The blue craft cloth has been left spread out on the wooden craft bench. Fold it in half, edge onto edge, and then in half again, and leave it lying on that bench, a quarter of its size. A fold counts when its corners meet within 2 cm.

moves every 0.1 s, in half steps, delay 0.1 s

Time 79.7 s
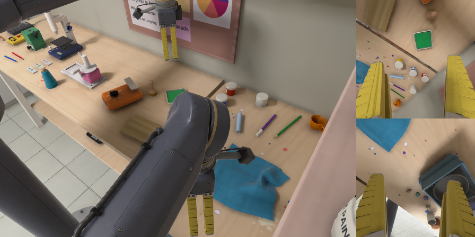C546 R503627310500600500507500400110e455567238 L486611442500600500493500600110e421565497

hold
R503502505 L502500499500502500500
R505504512500502500496 L505502497500506500496
R514510524500506500500 L513506491500514500500
R521518538500510500491 L522510487500524500490
R531526556500514500500 L532514481500534500500
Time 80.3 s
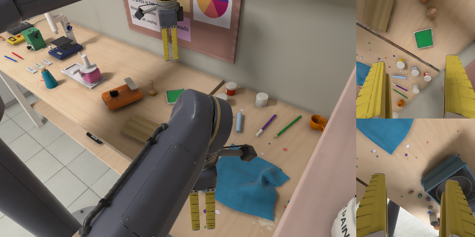C546 R505629314500600500503500400101e457568243 L489612441500600500502500600101e423566495

R537532572500518500495 L539516477500542500494
R542536577500520500500 L544518472500548500500
R541540575500522498495 L547520471500552500494
R540540570500522498500 L547520469500552498500
R536540567500522498494 L547520471500552498494e535540453
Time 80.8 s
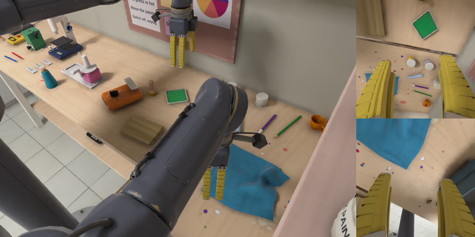C546 R516639333499600500485500401092e465573264 L500617434499600500544500590089e433573485

R533540564500522498500 L549520471500552498500
R531542557500522498500 L547522471500552500494
R530542551500522498500 L547520471500552498500
R527544546500522498500 L547520469500552498494
R524544543500522498500 L549520469500552498500
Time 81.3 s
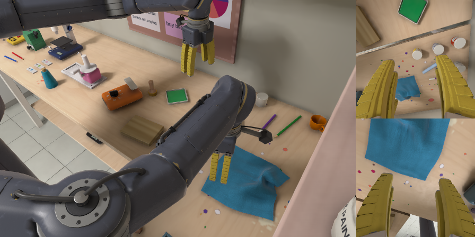C546 R523649348499600500466499406086e468579283 L513622426499600500580501560073e442582471

R521542538500522498500 L549520469500552498493
R517544531500522498500 L547520471500552498500e527532437
R516544527500522498500 L547520471500552498494
R513544522500518498500 L547520469500552498500
R510544519500514498500 L549520471500552498495
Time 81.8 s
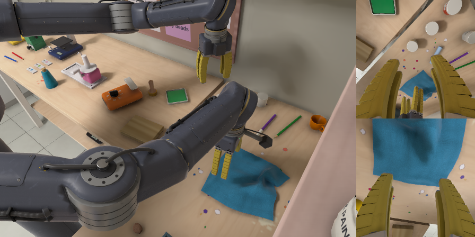C546 R528661356499600500449500414086e467586297 L525628418499600500599501516062e450588454

R507542512500510498500 L546518473500550498500
R504538507 L541516476500544498500
R503530505 L532512481500534498500
R502518500 L522506487501522496500
R500510502 L512502495501512496500
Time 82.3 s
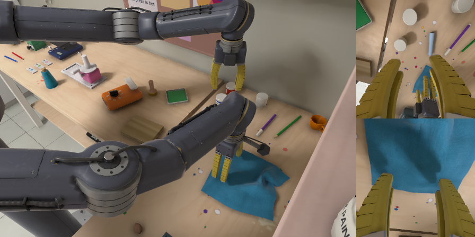C546 R529669358500600500445500416086e466591302 L534632413499600500598501481057e454588439

L505500497500504498497
hold
hold
hold
hold
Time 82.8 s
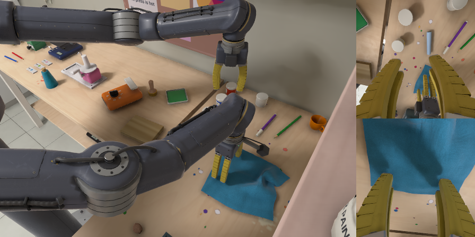C546 R529670358500600500445500416086e465591302 L535632412500600500598500480055e454588439

hold
R500502500
R500506500
R500510500
R500512500
R500512500
R500512500
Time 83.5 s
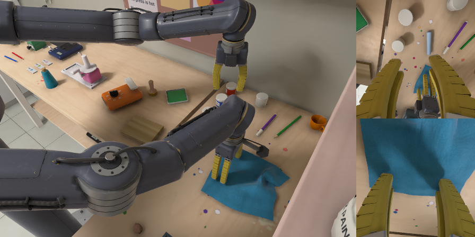C546 R529672358500600500445500416086e465593303 L535632412500600500598500480055e454588439

R500512500
R500512500
R500512500
R500512500
R500512500
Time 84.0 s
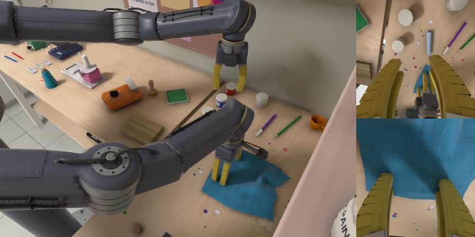C546 R529675358500600500445500416086e464594305 L535632412500600500598500480055e454588439

R500500500500500500497
R500500500500500500508
hold
hold
hold
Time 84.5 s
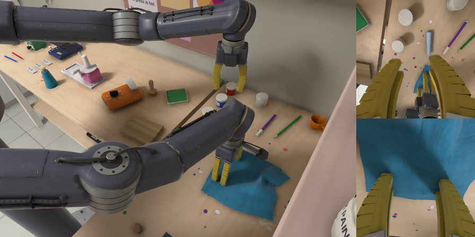C546 R529675358500600500445500416084e464594305 L535632412500600500598500480055e454588439

hold
hold
R500504498
R499506498
R494506500500498500500
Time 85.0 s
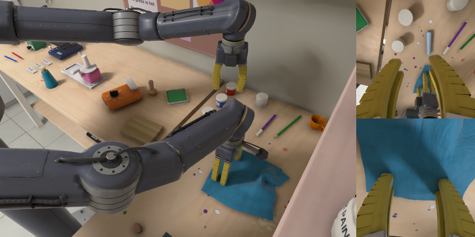C546 R529675358500600500445500416085e464594305 L535632412500600500598500480055e454588439

R489508501500494500505
R478508505500490500500
R467508508500486500510
R458510512500484500500
R453510513500480500514
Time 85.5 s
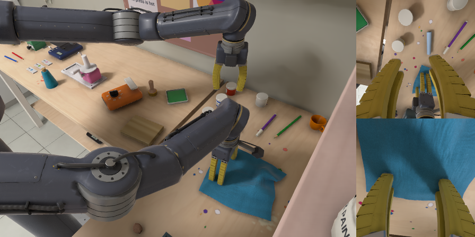C546 R524675359500600500452500412089e465595299 L535632412500600500598500480055e454588439

R453510513500478500500
R451508512500478500505
R451510514500480502500
R453508513501480502504
R457508514501482502500
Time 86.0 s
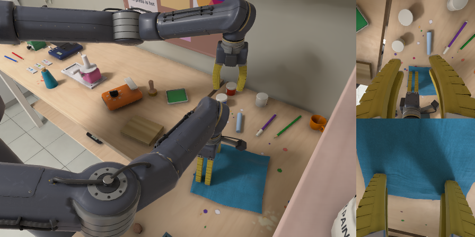C546 R513676363500600500469500405106e465596293 L535632412500600500598500480055e454588439

R463508509500484500500
R471508507500488500500
R480508505500492500500
hold
hold
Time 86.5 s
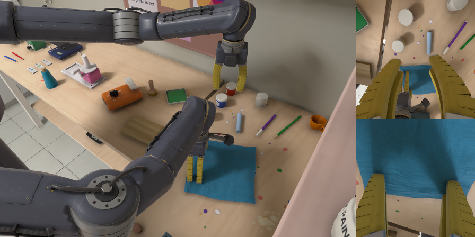C546 R506676365501600500479500402109e464596291 L535632412500600500598500480055e454588439

hold
R498498500
R499488498
R503470495500496500500
R507456489500490500500
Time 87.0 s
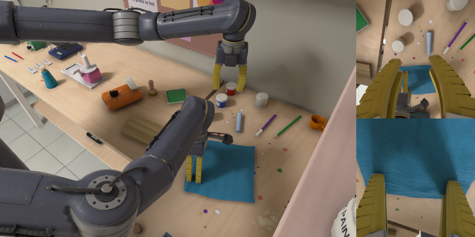C546 R505674364500600500480500402109e465594290 L535632412500600500598500480055e454588439

R510460486500474500500
R508472486500458500497 L499500498
R510480486500448502500 L496504484
R510482484500446502488 L494508467
R511484480500446500500 L491514448
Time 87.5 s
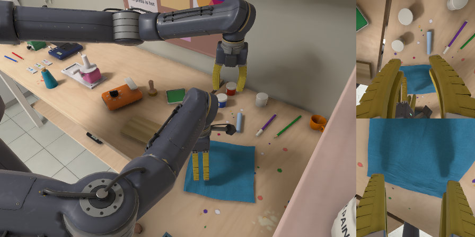C546 R508666361500600500512500401109e466591287 L534632410500600500598500480055e454589438

R512486478502446500479 L488520435
R514488477500444500500 L486528432
R515490475500444500488 L487532439
R517490473500446500500 L487538445
R518490470500446500489 L488540449
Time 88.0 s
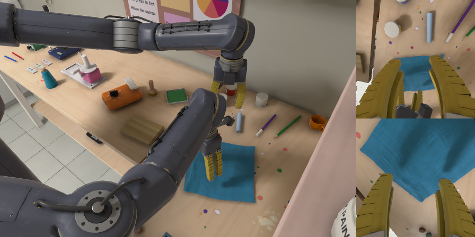C546 R511662355500600500558501419080e465592282 L531639395500600500598500480055e455595431

R519492468500444500500 L491546454
R519496466500444500489 L492550459
R522498464500446500500 L494554467
R521498466500450500492 L493556471
R518500470500456498500 L495552480
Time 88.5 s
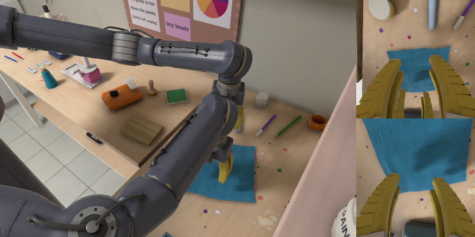C546 R516661346499600500590501456061e464593278 L529652384500600500598500480055e453602424

R515500475500464498497 L498540485
R511500480500474500500 L498530491
R509500488500484500500 L499518496
L500508500
L500502500
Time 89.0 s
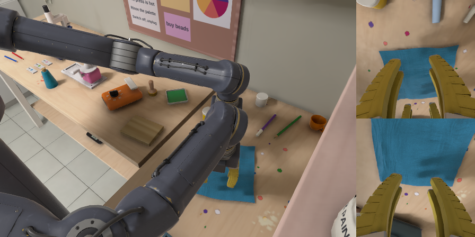C546 R520661341499600501598501480056e464594276 L528660381500600500598500480055e452605421

hold
hold
R500508498 L501508496
R503516497498502500500 L502520490500502500500
R505536497498504500500 L504540485
R505548497 L504554483500504500500
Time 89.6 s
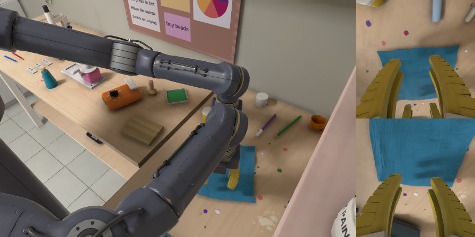C546 R520663340500600500598500479056e463596277 L529663380500600500598500479055e452606418

R502550499500502500500 L503552486
R502538500 L501540494
R500526502 L500526498
R500516500 L500518500
R500512498 L500510498
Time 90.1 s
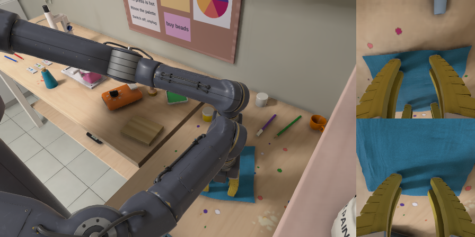C546 R521673340499600500597501478056e462601279 L529673377500600500597500477055e451608413

R500510498 L500508500
L500508500
hold
hold
R500508500500500500490 L500510502500500500490
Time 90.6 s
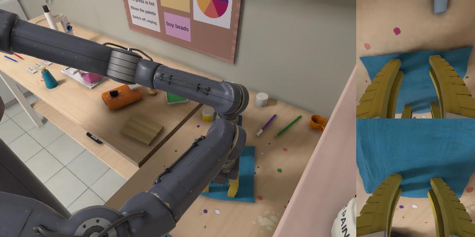C546 R521674340500600500597500478056e462602279 L529674377500600500597500477055e451608413

R500510500500500500490 L500512502500500500490
R500510500500500500490 L500512502500500500490
hold
R500510498500500500490
R499510498500500500490 L498512501500498500490
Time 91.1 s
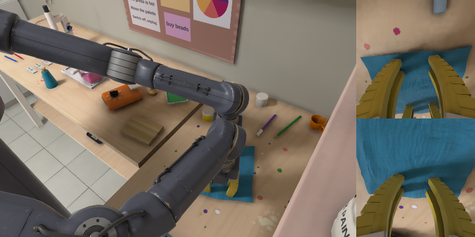C546 R521674340500600500597500478047e462602279 L530674377500600500597500477047e451608413

R499510498500500500490 L498512501500498500490
L498512501500500502490
R498510500500502500490
R500510500500502500490
R500510500500500500490 L498512501500500500490
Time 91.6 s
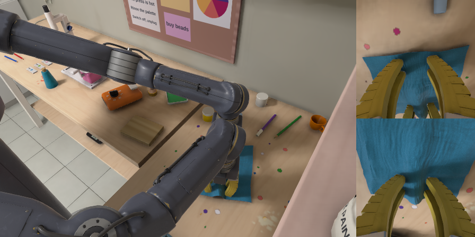C546 R521675340500600500597500477038e462602279 L530674377500600500597500477038e451608413

R499510498500500500490 L498512501500500500490
L498512501500500500490
R499508498500500502490 L500510502500500500490
R500508498500500502490 L500510502500498502490
R500508500500500500490 L498508500501498502490
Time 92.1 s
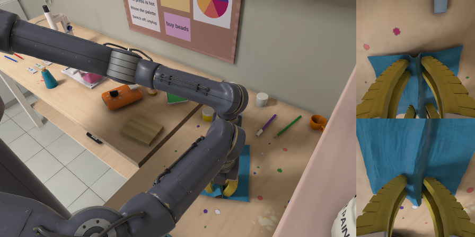C546 R521675340500600500597500478021e462602279 L530675377501600500597499477018e451608413

R500506500500500500490 L498508500502500500491
R498506500500500500490 L498506500500500500494
R498506500500500500490 L500506502500500500495
R498506500500500500493
R500506498500500500494
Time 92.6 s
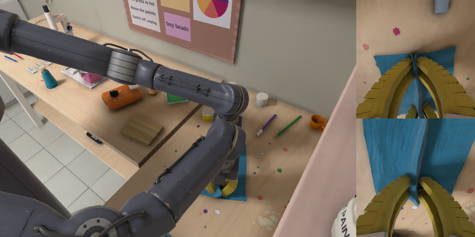C546 R521675340500600500597500478012e461602279 L530675377500600500597500477002e451608413

R500504498500500500494
hold
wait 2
R500502500
R500498500 L498500501
R500490500500502500500 L498492500500500502500
